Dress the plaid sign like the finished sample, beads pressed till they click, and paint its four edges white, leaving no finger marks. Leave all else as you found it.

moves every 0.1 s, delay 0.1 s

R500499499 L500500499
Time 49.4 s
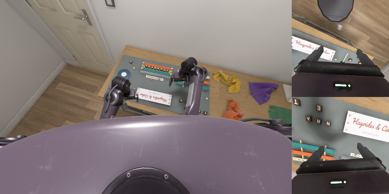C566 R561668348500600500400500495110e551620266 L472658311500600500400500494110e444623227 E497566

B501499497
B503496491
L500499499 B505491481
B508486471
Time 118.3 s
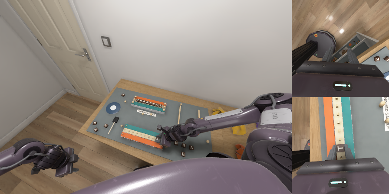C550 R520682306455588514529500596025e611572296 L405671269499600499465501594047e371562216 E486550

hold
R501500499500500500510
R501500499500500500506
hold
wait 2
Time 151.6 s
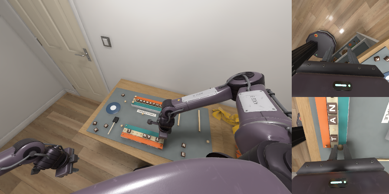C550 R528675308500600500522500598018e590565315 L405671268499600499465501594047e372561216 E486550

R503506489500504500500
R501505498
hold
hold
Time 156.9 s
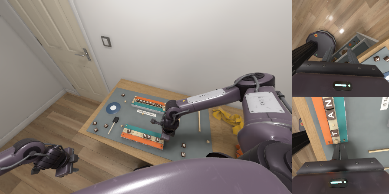C550 R533670308500600502538498593004e596564312 L406671268500600499465501594047e372561216 E486550

R536508552506528500500e516495488
R536510554507529500500
R535510554508529501500
R535509553508529502500
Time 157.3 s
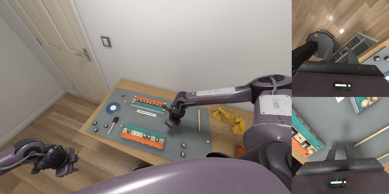C550 R547674332503599511573490568030e603562306 L405671268499600499465501594047e371562216 E486550

R536508553508529502500
R536509553508529503500
R535509552508528504500
R535509553509528504500
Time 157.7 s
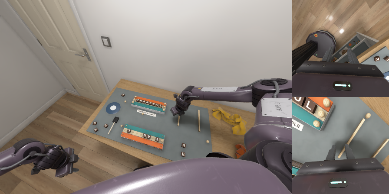C550 R563678356506598520595488528030e605564304 L405671268499600499465501594047e371561216 E486550

R534509553509528505500
R533509551509527506500e485511510
R530508546508524505500
R525508538507520504500
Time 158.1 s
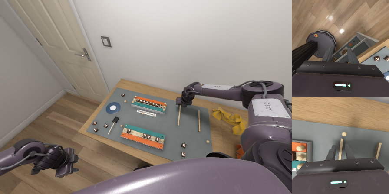C550 R578682379509595529599495485030e601568306 L405671268499600499465501594047e371561216 E486550

R514507522505512503500
R504505507
R500503499
hold
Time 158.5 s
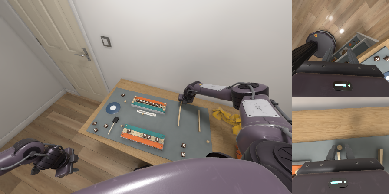C550 R584686387510594532595500470030e596573309 L405671268499600499465501594047e371561216 E486550

hold
R500499499500500500500
hold
hold
hold
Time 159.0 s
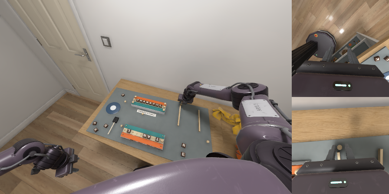C550 R584686387510594532596500470030e596573309 L405671268499600499465501594047e371561216 E486550

hold
R500499499
hold
R499499499
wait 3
R498506499
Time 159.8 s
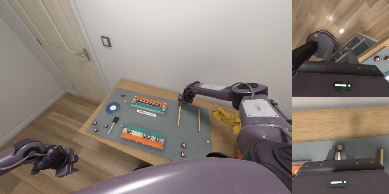C550 R584686387510594532596500470030e596573309 L405671268499600499465501594047e371561216 E486550

R497513499
R498514498
R499510498
R501505499
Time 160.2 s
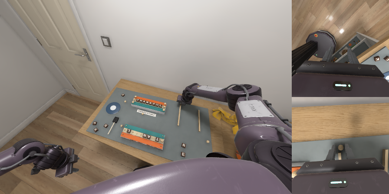C550 R583690387510594532596500471030e593576310 L405671268499600499465501594047e371561216 E486550

hold
hold
R500498499500500500470
hold
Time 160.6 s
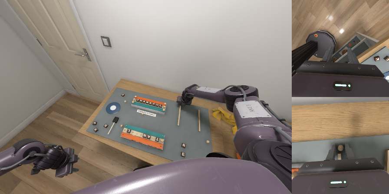C550 R583692387510594532596500470030e592577310 L405671268499600499465501594047e371561216 E486550

R500499499
hold
hold
hold
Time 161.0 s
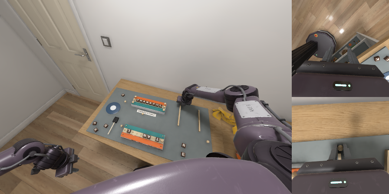C550 R583692387510594532596500470018e592577310 L405671268499600499465501594047e371561216 E486550

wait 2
R500491499
R499482497
R493477488
R485477476
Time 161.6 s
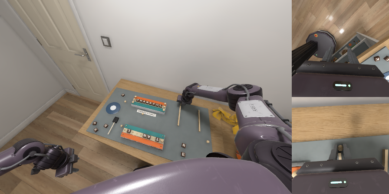C550 R582688387510594533596500470018e595574309 L405671268499600499465501594047e371561216 E486550

R475483461
R466489450
R463492445
R463493445e508496494
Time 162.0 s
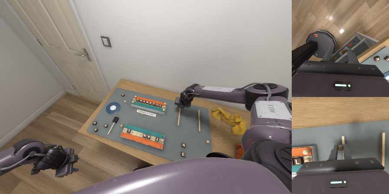C550 R572680372510594533596500470018e604569303 L405671268499600499465501594047e371561216 E486550

R463493445e503498498
R463492445e500502500
R463492445e495505504
R463493445500499500500
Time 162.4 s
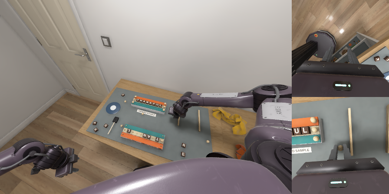C550 R556677348510594533596500470018e607568301 L405671268499600499465501594047e371561216 E486550

R464493445
R464493446
R468496451
R474499460
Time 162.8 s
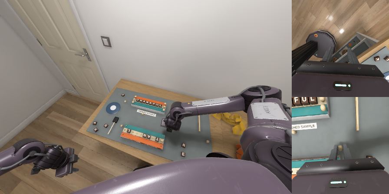C550 R539674324510594533596500471018e601573306 L405671269499600499465501594047e371561216 E486550

R484503476
R495506491
R501505498
hold
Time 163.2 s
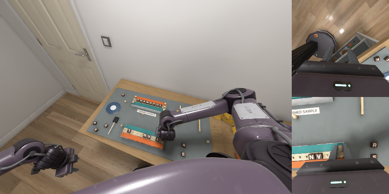C550 R532675313510594533596500471018e592580309 L406671269500600499465501594047e372561216 E486550

R501500499
hold
hold
hold
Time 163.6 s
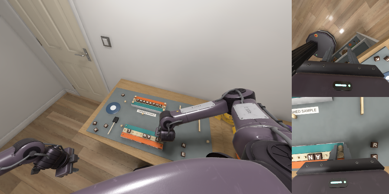C550 R532675312510594533596500471018e592580309 L405671269499600499465501594047e371561216 E486550

hold
hold
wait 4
R502506500e499498501
R502512500
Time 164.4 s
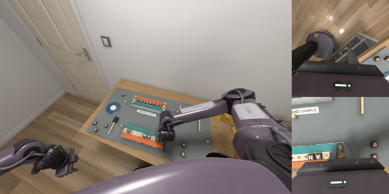C550 R532675312510594533596500471018e592580309 L405671269499600499465501594047e372561216 E486550

R502512499
R501509498
R501508499
R501508499
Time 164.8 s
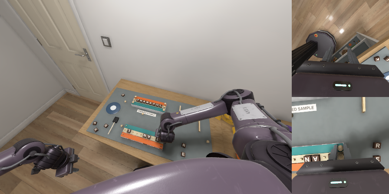C550 R532680313510594533596500471018e592581309 L405671269499600499465501594047e372562216 E486550

R501505499
hold
hold
R501500500500500500510
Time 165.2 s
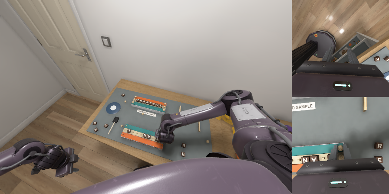C550 R532682313510594533596500471017e591582309 L405671269499600499465501594047e372562216 E486550

R501500500500500500506
hold
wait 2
R501500499
R501498499
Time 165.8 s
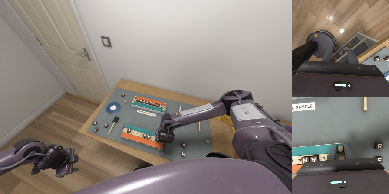C550 R532683313510594533596500471023e591582309 L405671269499600499465501594047e372562216 E486550

R501488499
R501479499499500500500
R501486498493500502500
R500497498488500504500
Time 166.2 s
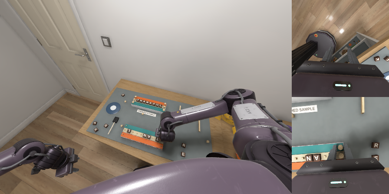C550 R532677312509595531596500471023e592580309 L405671269499600499465501594047e372562216 E486550

R500502499486500504500
R500502498486500504483
R500503498486500505500
R500502498487500505500
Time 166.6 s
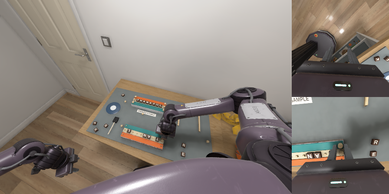C550 R532678312503599510596500471023e597577307 L405671269499600499465501594047e371562216 E486550

R501501498492500503500
R500501499497500501500
R500505499
R500509499
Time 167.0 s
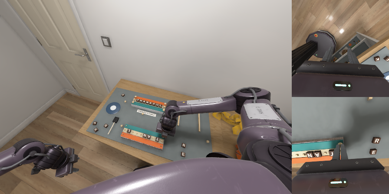C550 R531679312500600500596500471003e598576306 L405671269499600499465501594047e371562216 E486550

R501509499
R501510499
R501511499
hold
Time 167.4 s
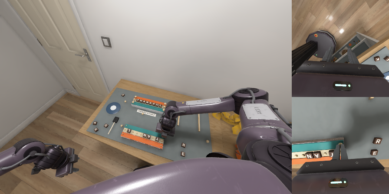C550 R531680313500600501596500471003e598577308 L405671269499600499465500594047e371562217 E486550

hold
hold
R502499499
R503488499
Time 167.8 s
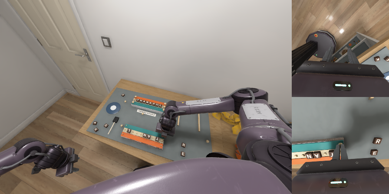C550 R531680313500600500596500471003e597577308 L405671269499600499465501594047e371562218 E486550

R508474499500502500500
R518469496500505500527
R536483494501510500500e530481479
R553501494500515500500
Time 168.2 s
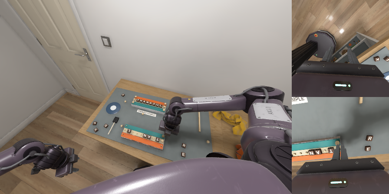C550 R537670311500600500594500466003e603572304 L406671268500600499465501594047e372561216 E486550

R561511494500517500500
R563513494500517500500
R562512495500517500500
R561511495500517500500
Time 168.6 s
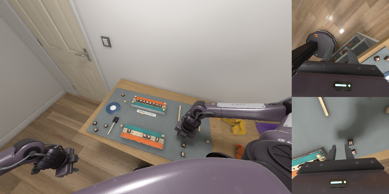C550 R563675309500600500582500443030e619565287 L405671269499600499465501594047e371562216 E486550

R560511493500517500500
R561512493500517500500
R561512494500517500500
R560512494501517500500
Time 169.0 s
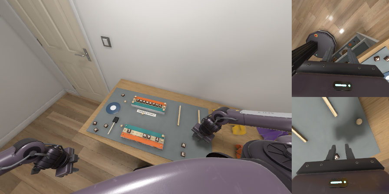C550 R590680307500600499565500424030e626557272 L405671269499600499465501594047e371562217 E486550

R553511495501515500500
R544511495500512500500
R525509497500507500500
R508506499
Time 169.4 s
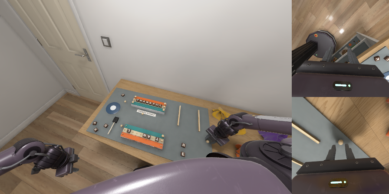C550 R612685305500600500547500412030e628553266 L405671269499600499465501594047e371562217 E486550

hold
hold
hold
hold
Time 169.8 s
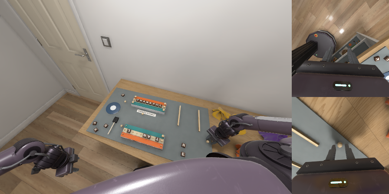C550 R612687305500600500547500412030e628554267 L405671269499600499465501594047e371562217 E486550

hold
hold
hold
R499500499
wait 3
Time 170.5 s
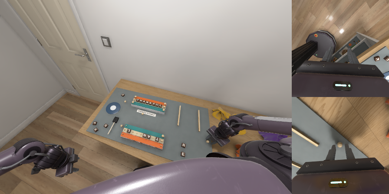C550 R612687305500600500547500412030e628554267 L405671269499600499465501594047e371562217 E486550

R498506500
R497513500
R498514500
R499510500
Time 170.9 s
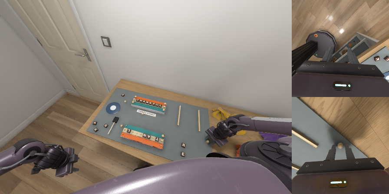C550 R611690305500600500547500412030e627556269 L405671269499600499465501594047e371562217 E486550

R500505499
hold
hold
R499499500500501500470
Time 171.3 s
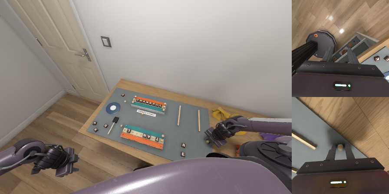C550 R611693305500600500547500412030e626557271 L405671269499600499465501594047e371562217 E486550

hold
hold
hold
hold
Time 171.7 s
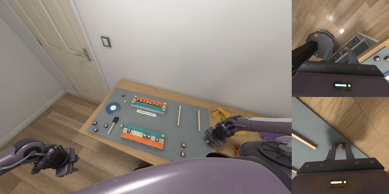C550 R611693305500600500546500411022e626558271 L405671269499600499465501594047e371562217 E486550

hold
hold
hold
R500492499
R498483498500499500500
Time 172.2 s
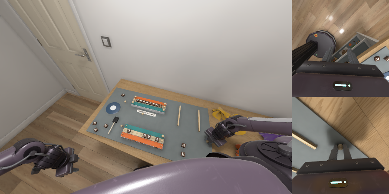C550 R611692305500600500546500411018e626558271 L405671269499600499465501594047e371562217 E486550

R488478497500496500500
R476477496500493500500
R458482495500489500500
R444489493500486500500
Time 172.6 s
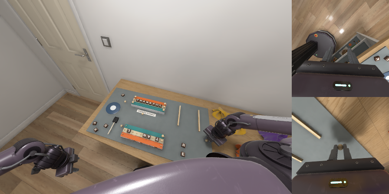C550 R604683304500600500553500415018e628553266 L405671269499600499465501594047e371562217 E486550

R438492493500484500500
R437492493500483500500
R438492492500483500500e488519530
R438492492500483500500e483520537
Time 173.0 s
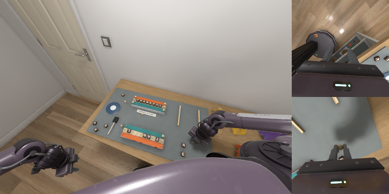C550 R577680301500600500572500431018e626558272 L405671269499600499465501594047e371562217 E486550

R438492493500483500500
R438493491499484500500
R438492492500484500500
R439492493500484500500e455524546
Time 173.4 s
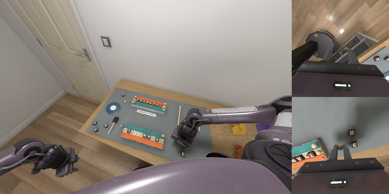C550 R549676298500600500587500452018e616568290 L405671269499600499465501594047e371562217 E486550

R446495493500485500500e453520540
R456499494500488500500e457517530
R474503496500493501500e475511515
R491505498e490505505
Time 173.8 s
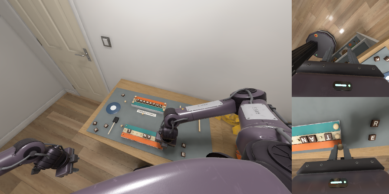C550 R528675296500600500596500470018e597577307 L406671268500600499465501594047e372561216 E486550

R501504498
R502502499
R501500499500500500500
hold
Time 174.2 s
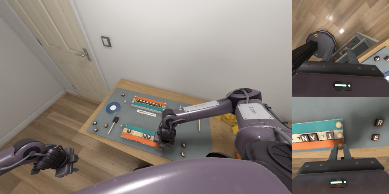C550 R526676296500600500596500471018e595578308 L405671269499600499465501594047e371561216 E486550

hold
hold
hold
hold
hold
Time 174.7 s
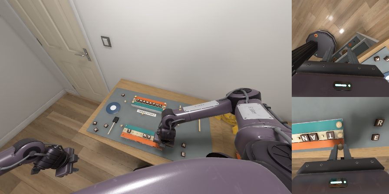C550 R526676296500600500596500471018e595578308 L405671269499600499465501594047e372561216 E486550

hold
R502500500
hold
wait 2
R502506498
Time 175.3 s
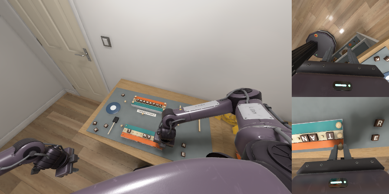C550 R527676296500600500596500471018e595578308 L405671269499600499465501594047e372561216 E486550

R502512498
R502512499
R501509499
R501508499
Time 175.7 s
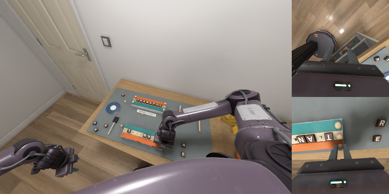C550 R527680296500600500596500471018e595580307 L405671269499600499465501594047e372561216 E486550

R502508499
R501505499
hold
hold
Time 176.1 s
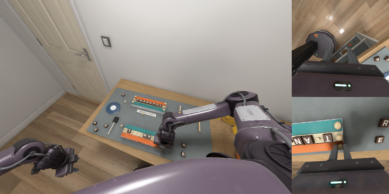C550 R527683295500600500596500471018e594581307 L405671269499600499465501594047e372561216 E486550

R501500500500500500510
R501500500500500500506
hold
hold
R501500499
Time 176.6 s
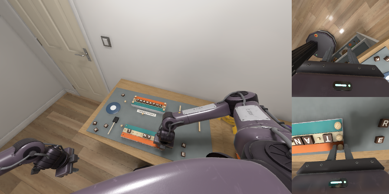C550 R527683296500600500596500471027e594581307 L405671269499600499465501594047e372561216 E486550

hold
R501493499
R501482499
R501482500
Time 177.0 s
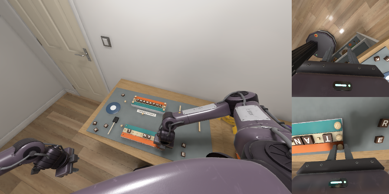C550 R527682295500600500596500471024e594581307 L405671269499600499465501594047e372561216 E486550

R501493500
R500501500
R500502500500500500483
hold
